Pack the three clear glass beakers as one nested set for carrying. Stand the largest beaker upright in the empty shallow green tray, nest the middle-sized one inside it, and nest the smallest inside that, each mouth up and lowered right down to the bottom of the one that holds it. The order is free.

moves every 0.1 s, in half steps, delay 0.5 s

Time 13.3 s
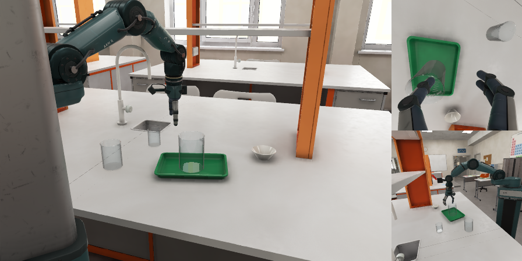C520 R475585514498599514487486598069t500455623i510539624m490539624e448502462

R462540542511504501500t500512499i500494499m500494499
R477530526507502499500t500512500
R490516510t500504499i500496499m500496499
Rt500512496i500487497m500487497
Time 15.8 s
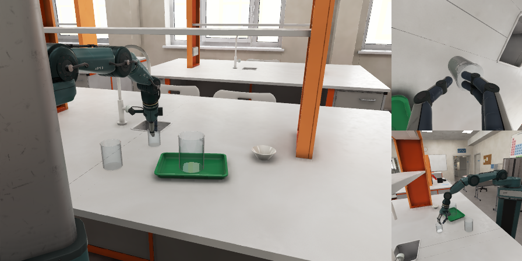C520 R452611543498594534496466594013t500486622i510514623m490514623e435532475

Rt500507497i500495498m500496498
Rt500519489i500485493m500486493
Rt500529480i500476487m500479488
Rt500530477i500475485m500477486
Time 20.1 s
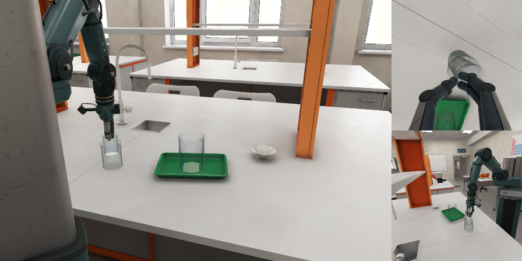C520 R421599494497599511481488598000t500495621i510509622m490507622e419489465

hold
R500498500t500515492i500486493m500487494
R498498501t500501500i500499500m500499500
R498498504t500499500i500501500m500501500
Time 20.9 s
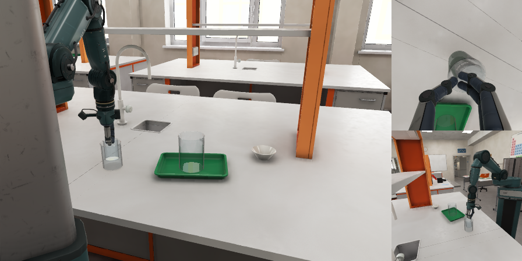C520 R421602494497599512481488598000t500494621i510509622m490508622e419492467

R499476496503500500500t500496500i500503500m500503500
R500482487506500501500t500494501m500504501
R502494480508500501500t500493501i500503500m500504500
R506500478511502501500m500503501
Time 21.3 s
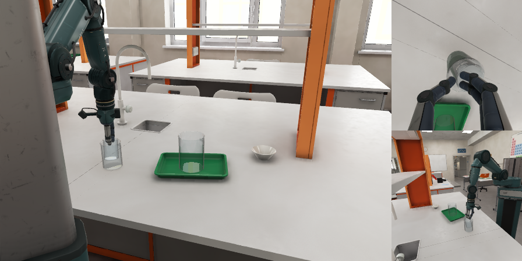C520 R421602495497599512482488598006t500491621i510512623m490510622e419492467

R508502478510502500500i500502501
R502500480506500501500m500502500
Rm500501500
hold
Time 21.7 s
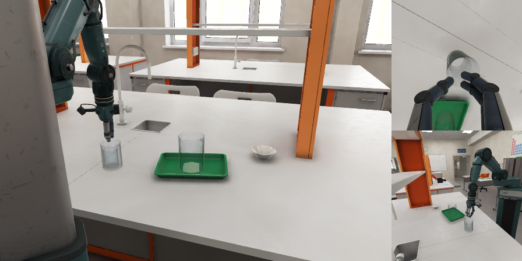C520 R420598494497599515481485597012t500487621i510514623m490513623e419489465

hold
hold
R496514498
R495526496
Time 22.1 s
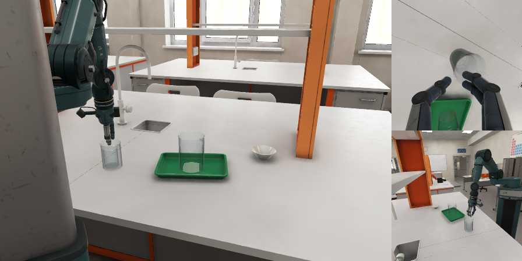C520 R422598490497598520482479596018t500483622i510516623m490516623e424489458

R496528498
R497524500
R499514498
hold
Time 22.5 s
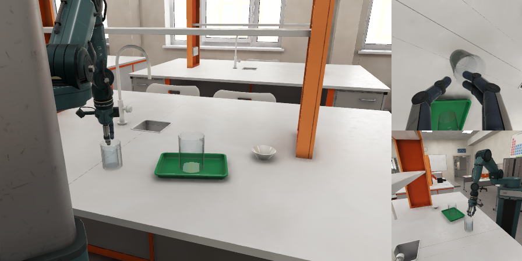C520 R421599491496598520482479596018t500483622i510517623m490516623e424489458

hold
Rt500503500i500495499m500496500
Rt500504500i500494499m500495500
Rt500504500i500494500
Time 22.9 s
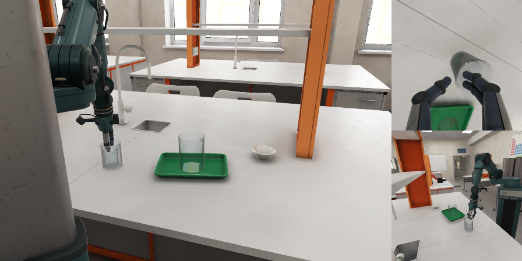C520 R421605491497598520482480596018t500483622i510517623m490516623e424495459

Rt500504500i500495500m500495500
Rt500504500i500496500m500495500
Rt500504500i500495500m500495500
Rt500504500i500500499m500495500
Rt500499500i500501500m500495500
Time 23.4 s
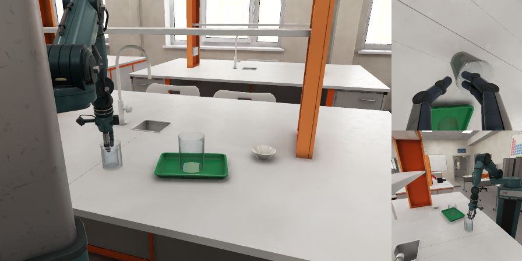C520 R421605490496598520482480596014t500485622i510514623m490514623e424496458

Rt500506497i500494497m500495497
Rt500519489i500483492m500486492
Rt500524486i500479490m500483490
Rt500523486
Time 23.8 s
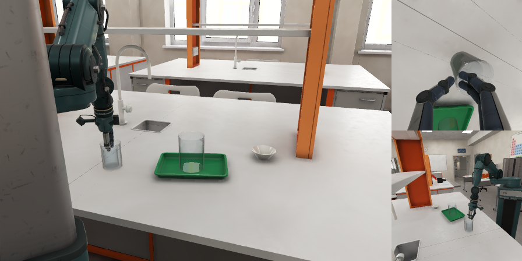C520 R421605491496598520482479596005t500490622i510510623m490508623e424496458

Rm500483490
Rt500523486i500480490m500482490
hold
Rt500523485i500479489
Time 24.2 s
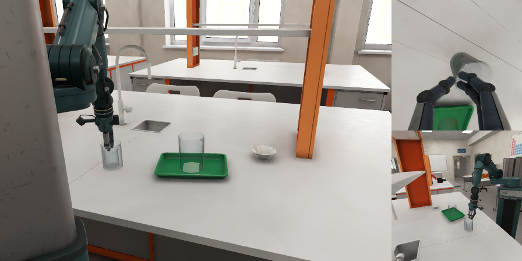C520 R421605490496598520482480596002t500491621i510509623m490506623e424496458

Rt500524484m500481489
R499494498t500525484i500478488m500480489
R500478497t500525483m500480488
R503460498i500477487m500479488
R512444499t500526482m500478487
R524434499t500528480i500474485m500476485
R530430497
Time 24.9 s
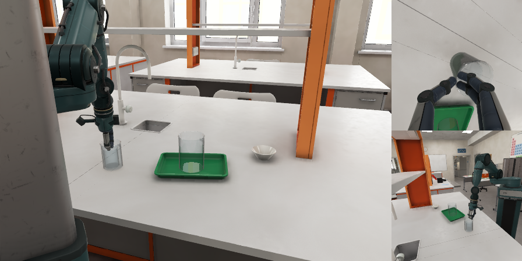C520 R421605491496598520482480596000t500493621i510508623m490505622e424496458

R534430494
R541430494
R555426493
R568428493
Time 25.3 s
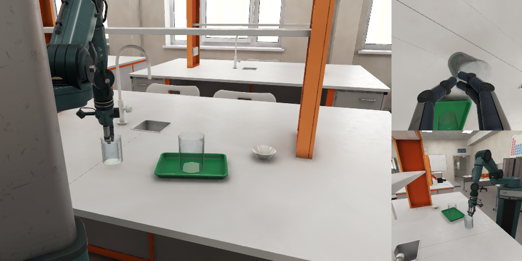C520 R422597491496598520482479596000t500493620i510508623m490506622e424488457

R579440494
R588456495
R593472496
R596486494500502500500
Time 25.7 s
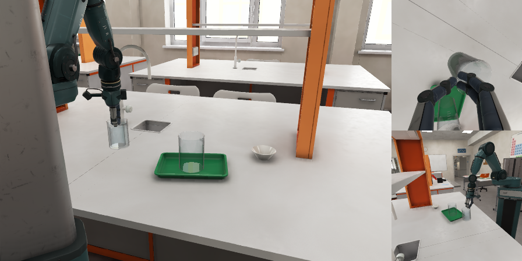C520 R430582490496598520482479596000t500493620i510508623m490506622e424477449

R598494492
R599496494499500498500
R598498495
R595498495t500527481i500474484
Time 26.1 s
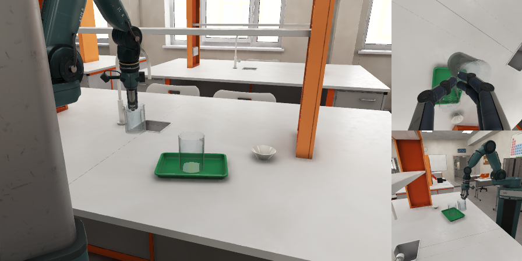C520 R447569489496598520482480596000t500493620i510508623m490506622e429474440

R589498494502502499500
R575500495
R552502495
R529504498
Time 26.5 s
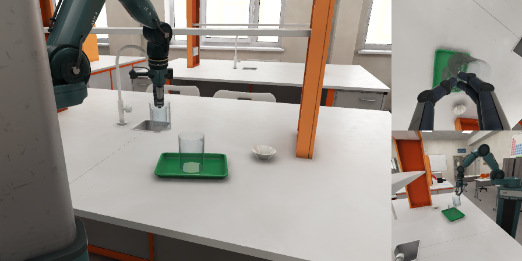C520 R466567489496598519483480597000t500493620i510508623m490506622e442478441

R512502499
hold
hold
hold
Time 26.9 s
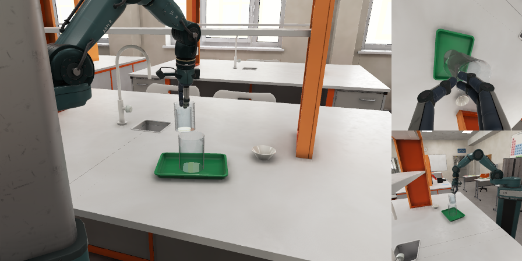C520 R489567488496598519483481597000t500493620i510508623m490506622e454484441

hold
R496510501497500500500
R493524501
R494530502
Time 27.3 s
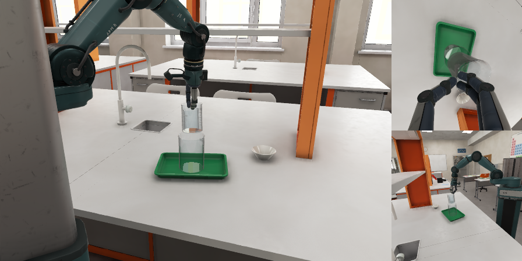C520 R493568488497598519484480597000t500493620i510508623m490506622e457486441

R497530500
R499534498500500500500
R498538497
R499542496
R499542496
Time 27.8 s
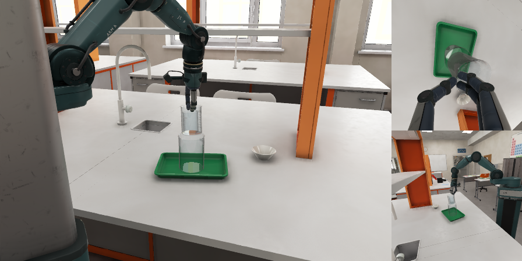C520 R492571488497598518483482597000t500493620i510508623m490506622e457487443

R498542494t500526482i500473483
R498540494
R499530496
R500520497
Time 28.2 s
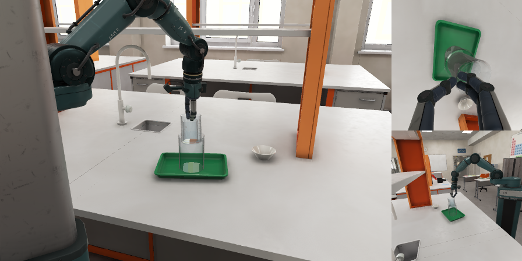C520 R492579488497598518483482597000t500493620i510508623m490506622e459491445

R498516497
R498514497
R499508498
hold
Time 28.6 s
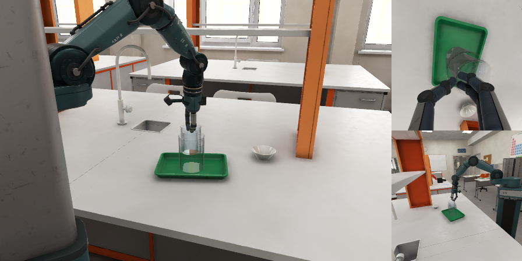C520 R492589487497598518484482597000t500493620i510508623m490506622e462496447

hold
hold
R497498500t500514493i500485493m500487494
R498498501t500501500i500499500m500499500
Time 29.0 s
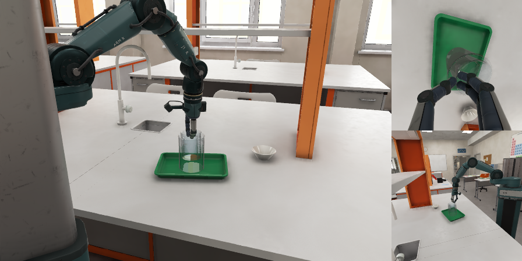C520 R492593487497598518484482597000t500493620i510508623m490506622e463498448

R498498504t500499500i500501500m500501500
R496496505t500498500i500503500m500503500
R496492505t500498499
R498488504
R498476501t500499500i500502500m500504500
R498464497t500496501i500504500m500506500
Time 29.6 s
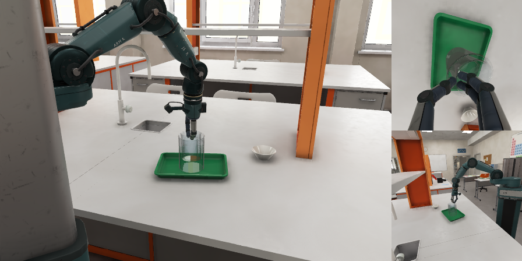C520 R492594487497598518484482597000t500492621i510508623m490506623e463499448

R491454489498500501500t500487501i500512500m500514500
R485450484497500500500t500479501i500520500m500521500
R479452476496500498500t500473501i500526500m500526500
R474458470494500499500t500479501i500521500m500521500
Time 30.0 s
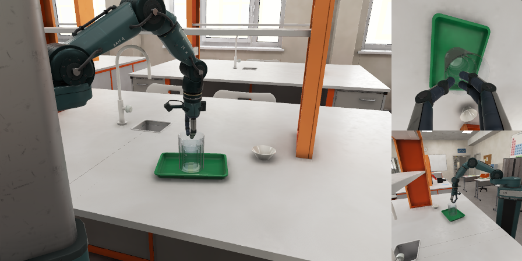C520 R492593488497598518484482597006t500489621i510511623m490509623e462498448

R473458468493500501500t500487500
R473458468493500501500
R474460470494500499500
R474460470494500499500e478470472
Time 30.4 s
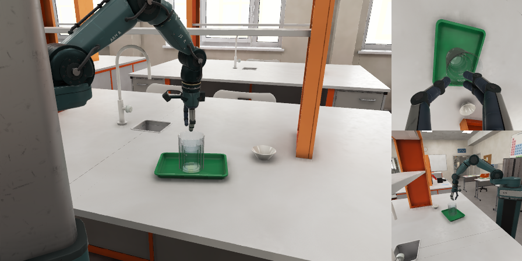C520 R491583487497599517484483597028t500479622i510521623m490521623e459492446

R479466473494500499500
R486476478
R490486490
hold
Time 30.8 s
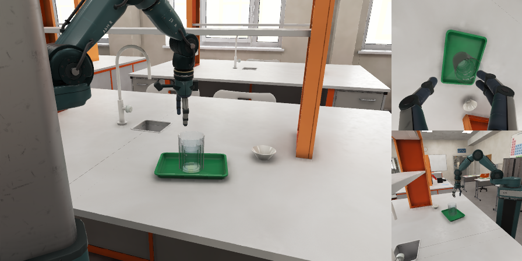C520 R485574480498599513484487598068t500458623i510541624m490540623e453483441

hold
hold
hold
hold
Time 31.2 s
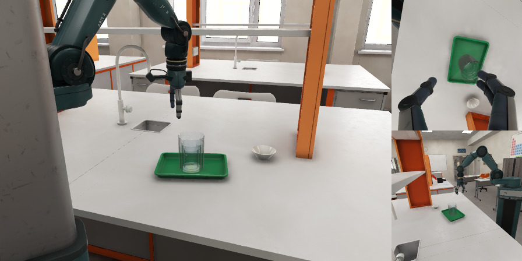C520 R481567474498600510483490598069t500458622i510541624m490541623e448478435

hold
hold
hold
hold
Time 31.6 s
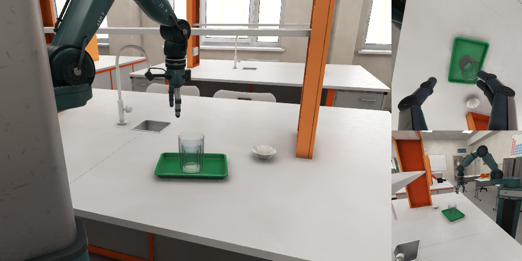C520 R481566474498600509483490598069t500458622i510541623m490541623e448477435

hold
hold
hold
hold
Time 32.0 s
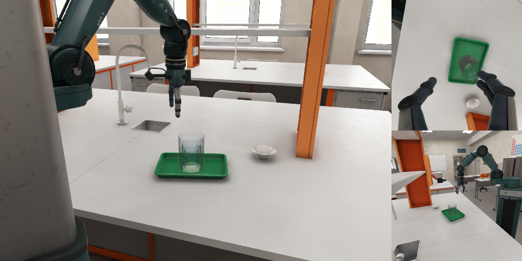C520 R481566474498600509483490598069t500458622i510541623m490541623e448477435

hold
hold
hold
hold
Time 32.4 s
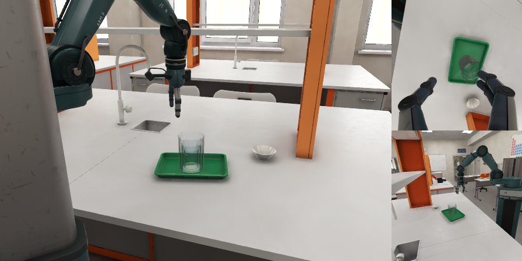C520 R481566474498600509483490598069t500458622i510541623m490541623e448477435

done
